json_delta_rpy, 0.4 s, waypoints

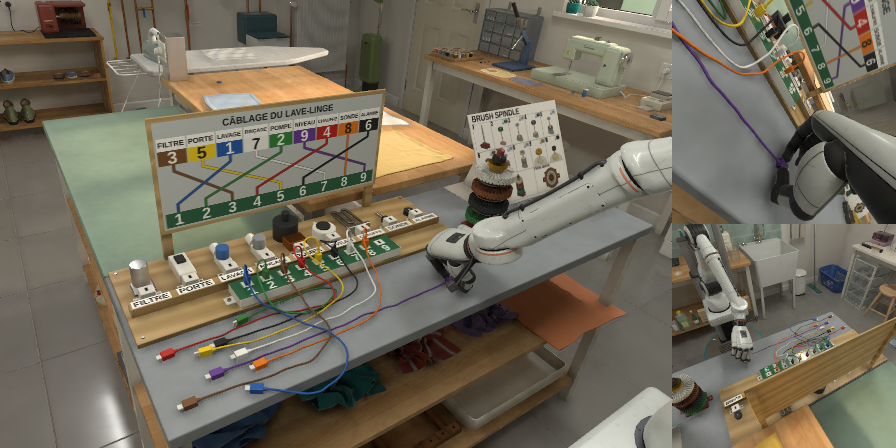R 620 -2 2, 8 -43 -90, 100 2 7, 2, tips 24 49 154, 26 82 156, 9 62 99, -14 57 89, -30 56 80. Base. Camera -19 811 727, 70 -50 -51, -55 -83 6

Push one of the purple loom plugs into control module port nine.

{"arm": {"position": {"x": -18.3, "y": 3.5, "z": 11.9}, "rotation": {"roll": 0.5, "pitch": -0.3, "yaw": 0.6}, "grip": 0.00, "thumb": {"thumb_x": 0.0, "thumb_y": 2.0, "thumb_z": 0.0}, "index": {"index_x": 0.0, "index_y": -2.0, "index_z": 0.0}, "middle": {"middle_x": 0.0, "middle_y": 1.1, "middle_z": -6.8}, "ring": {"ring_x": 0.1, "ring_y": 1.0, "ring_z": -5.6}, "little": {"little_x": 0.0, "little_y": 1.6, "little_z": -4.5}}, "base": {"forward": 0.0, "left": 0.1, "turn_left": 0.0}}
